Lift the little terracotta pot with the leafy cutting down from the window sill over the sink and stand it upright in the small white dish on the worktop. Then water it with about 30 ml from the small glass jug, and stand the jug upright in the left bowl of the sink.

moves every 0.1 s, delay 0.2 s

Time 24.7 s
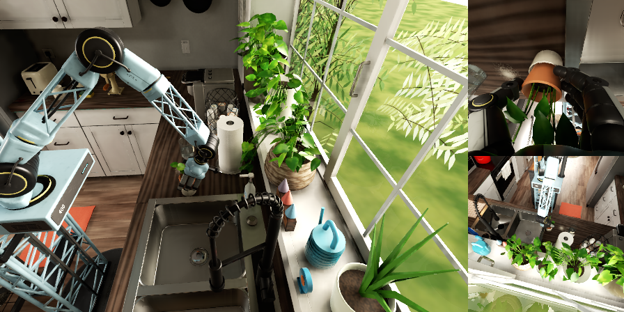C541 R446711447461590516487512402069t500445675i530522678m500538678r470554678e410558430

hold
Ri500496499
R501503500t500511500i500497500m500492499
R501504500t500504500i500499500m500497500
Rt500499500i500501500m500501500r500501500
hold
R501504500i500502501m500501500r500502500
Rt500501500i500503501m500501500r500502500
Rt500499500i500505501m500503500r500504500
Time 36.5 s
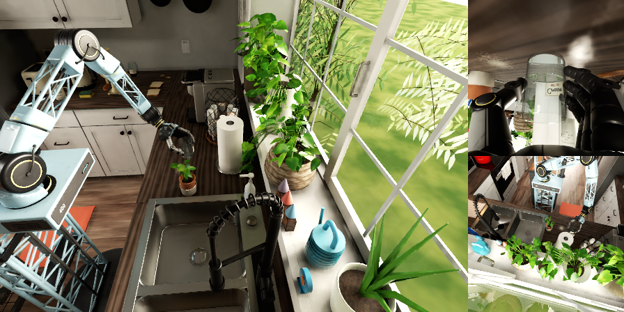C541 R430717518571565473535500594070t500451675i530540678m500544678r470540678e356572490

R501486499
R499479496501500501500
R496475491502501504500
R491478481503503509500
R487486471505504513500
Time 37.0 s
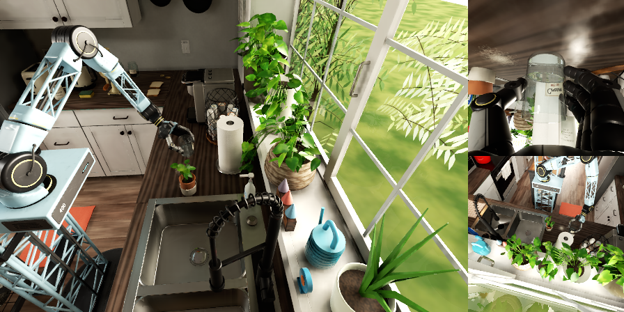C541 R430713518571565474535500594070t500451675i530540678m500544678r470540678e356568487

R484492464507505517500
R482495462508505519500
R482496462509506520500
R481497462509506521500
R481496462510506521500e507468449
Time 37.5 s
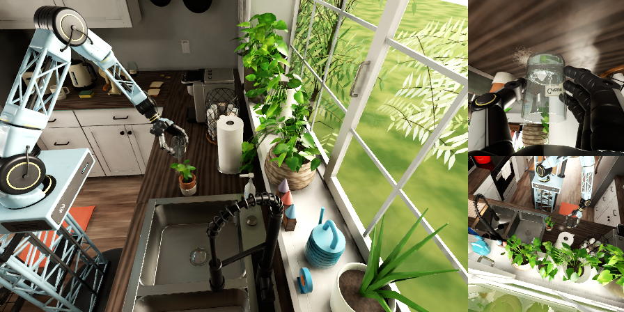C541 R421706503552583478541499591070t500451675i530540678m500544678r470540678e363550468

R482497462510506520500e503471452
R485497466509505518500e504476456
R490497470508504516500e507481459
R495498474507504514500e508485461
R499499477506503512500e510489462
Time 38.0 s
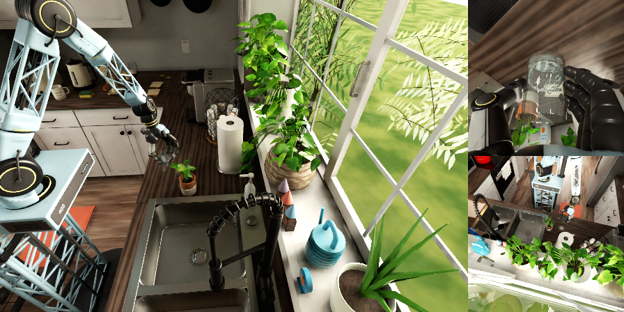C541 R410704484520598490550499587070t500452675i530540678m500544678r470540678e372537445

R504499479506502511500e510491464
R511499480505502510500e511494467
R519500481505501509500e511496471
R522501485504501507500
R518501489503501505500
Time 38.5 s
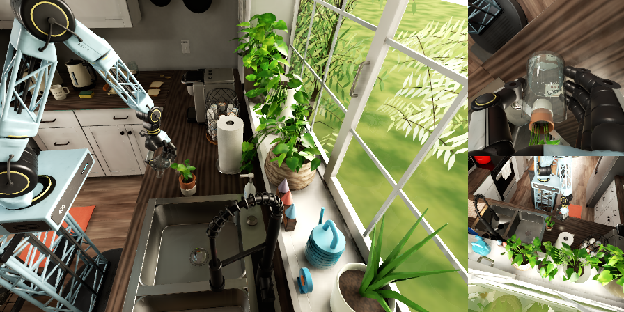C541 R410704472500600500554500584070t500452675i530540678m500544678r470540678e383535427

R511500494
hold
hold
hold
hold
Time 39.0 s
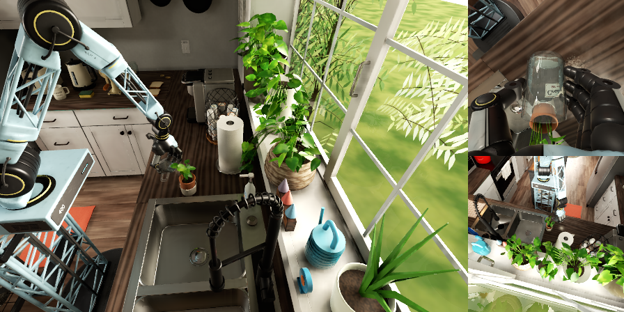C541 R416704467493600505554500584070t500452675i530540678m500544678r470540678e390537419

hold
hold
hold
R502500500
hold
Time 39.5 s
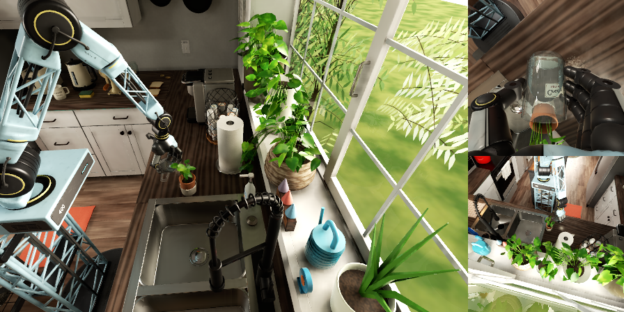C541 R416704467493600504554500584070t500452675i530540678m500544678r470540678e390537419

hold
hold
R501500500
hold
hold
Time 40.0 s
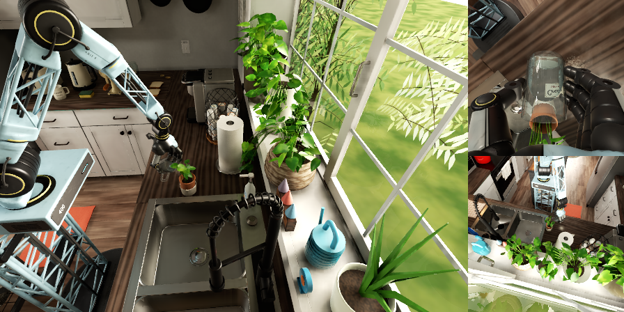C541 R417704467493600504554500584070t500452675i530540678m500544678r470540678e390537419

hold
R503499500501500502500
R506499499501500503500
R511500494501500503500
R515502491501500502500
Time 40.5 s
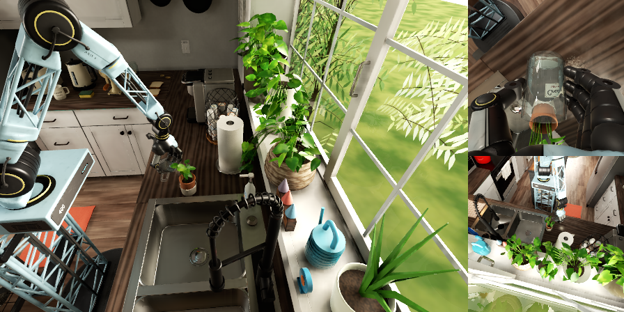C541 R417704467492600505554500584070t500452675i530540678m500544678r470540678e391537419

R516501491
R514500492501500502500
R512497493504500507500e501496480
R511494495508500512500e507499471
R511492495510500515500e511502465
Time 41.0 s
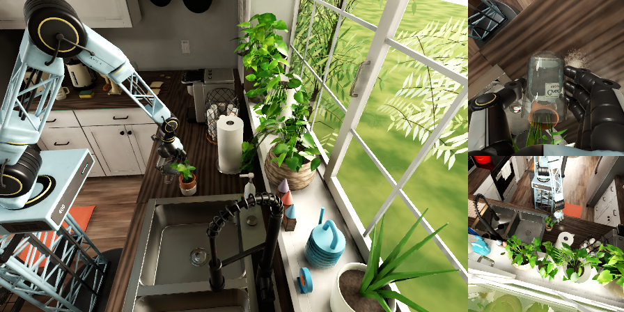C541 R423704464489599506554501584070t500452675i530540678m500544678r470540678e396539414

R509491496510500515500e512505463
R505494498507500511500
R503497499504500505500
hold
hold
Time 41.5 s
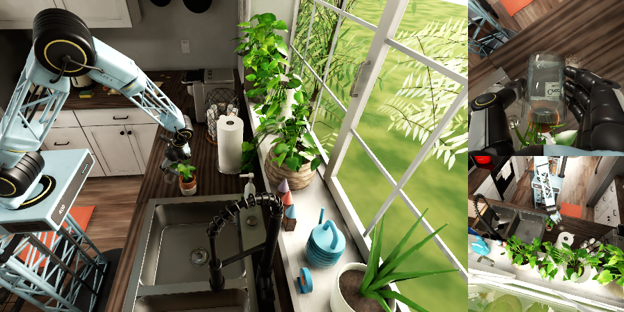C541 R426701461468593519554501584070t500452675i530540678m500544678r470540678e407545399

hold
hold
hold
hold
R499504501496500495500
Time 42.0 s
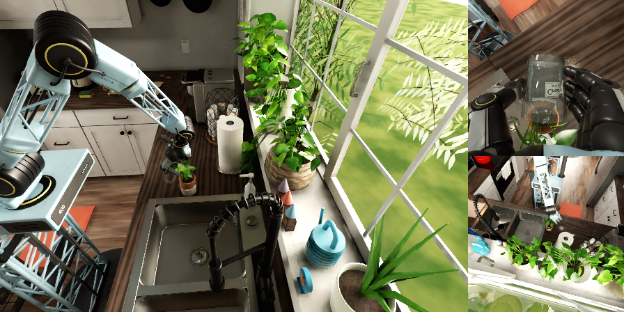C541 R426700461467592521554501584070t500452675i530540678m500544678r470540678e407546398

R497508502492500488500
R494509505490500485500e461474535
R493508506490500485500e461476535
R494505505492500488500e464480529
R493501506496500493500e468483520
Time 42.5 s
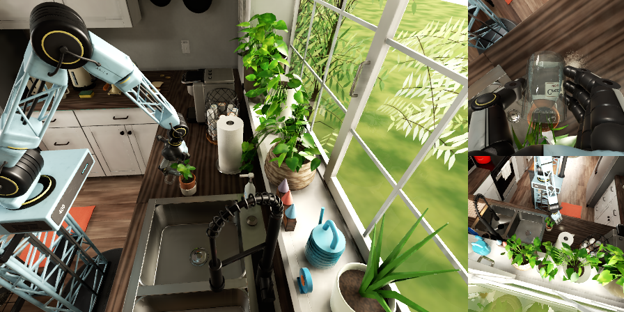C541 R425703462479597512554501584070t500452675i530540678m500544678r470540678e401542407

R488499509498500497500e471484514
R483498512e474485511
R483498511
R488499508
R494500505
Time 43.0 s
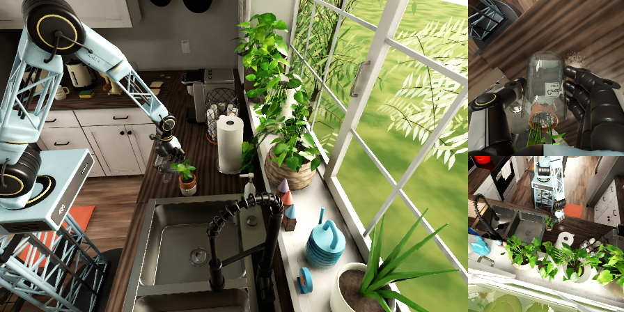C541 R419704466491599505555501584070t500452675i530540678m500544678r470540678e393538417

hold
R501500500
hold
hold
hold
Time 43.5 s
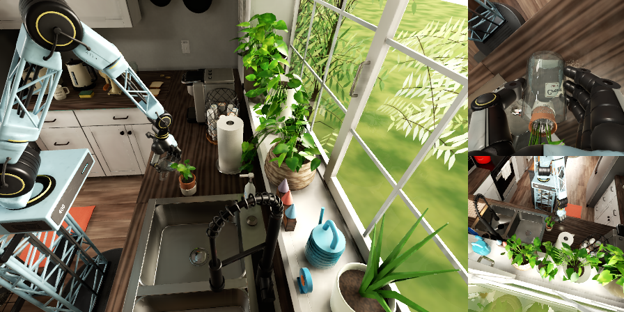C541 R415704469491599505554501584070t500452675i530540678m500544678r470540678e391537419

hold
hold
hold
hold
hold
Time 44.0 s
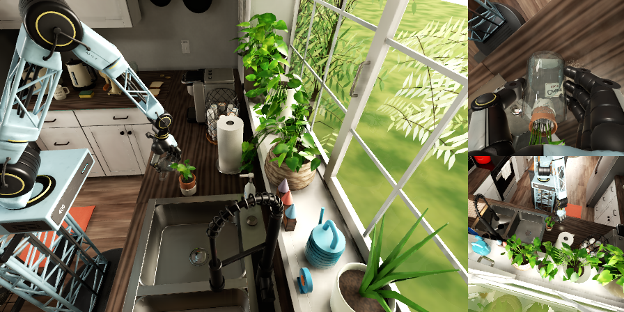C541 R415704469491599505554501584070t500452675i530540678m500544678r470540678e391537419

hold
hold
hold
hold
hold
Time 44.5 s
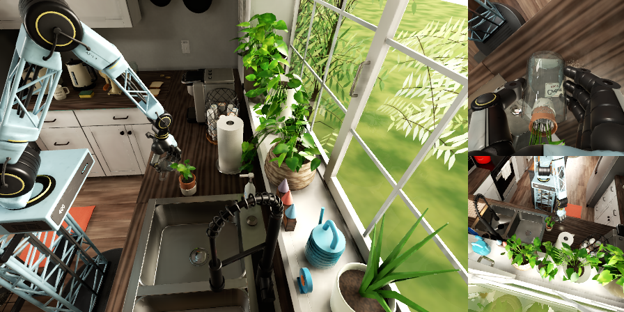C541 R415704469491599505554501584070t500452675i530540678m500544678r470540678e391537419

R500493501499500499500
R498485502498500498500
R494473504498500496500
R492465505497500495500
R492457504496500494500
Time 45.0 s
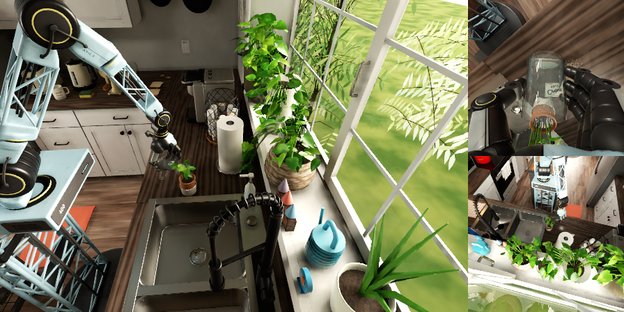C541 R415701469492600504554501584070t500452675i530540678m500544678r470540678e388535419

R495454502494500493500
R500456495493501491500
R506459488492502489500
R514464478490503487500
R520468470488505486500
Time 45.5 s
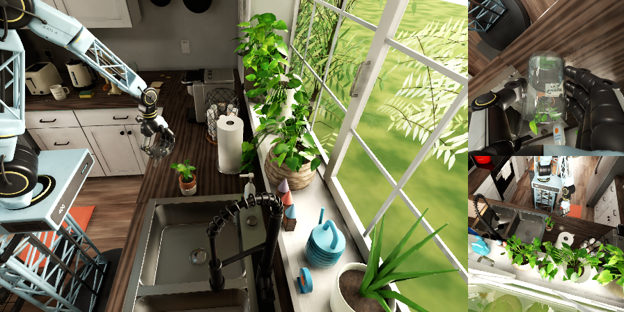C541 R411679470505600496555500583070t500452675i530540678m500544678r470540678e365523417

R526473463486506484500
R531477458486506483500
R534483455486506484500
R535489454487505485500
R535498455489504487500
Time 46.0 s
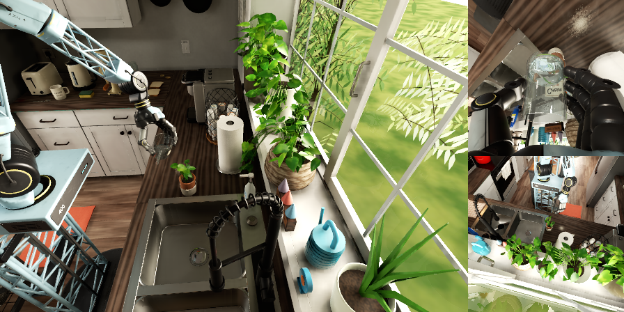C541 R422663453529592475562501578070t500452675i530540678m500544678r470540678e351518413

R534506456490504488500
R534515456492503490500
R534524457493501492500
R534532457495500495500
R534537458496500496500
